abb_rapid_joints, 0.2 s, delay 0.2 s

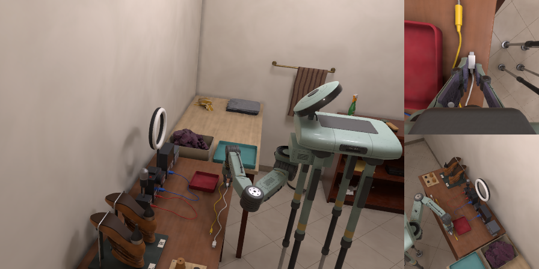R joints -68 88 79 142 -99 -88 13, 526 -60 821, 2 -19 -98, -100 -4 -1, 13. Torso joints 593. Base. Camera 466 1672 1921, 12 -90 -42, -98 -17 8
MoveAbsJ [-67.8,87.8,78.9,142.2,-99.4,-87.6,13.0], vmax, fine, tool0;
g_MoveTo 12.9;
Set_torso [593.0];
Set_base [0.0,0.0,0.0];

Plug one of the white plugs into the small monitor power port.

MoveAbsJ [-66.3,89.6,73.9,140.2,-104.6,-89.5,11.6], vmax, fine, tool0;
g_MoveTo 0.0;
